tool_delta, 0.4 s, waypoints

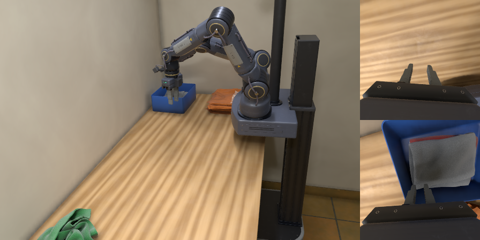R -67 689 1925, 0 100 0, 41 0 91, 20. L -61 557 1454, 0 100 0, 56 0 83, 37. Base. Camera 809, -2 41 91, 100 5 0

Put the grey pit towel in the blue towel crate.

R503509493500500500503 L500500500 B500500500
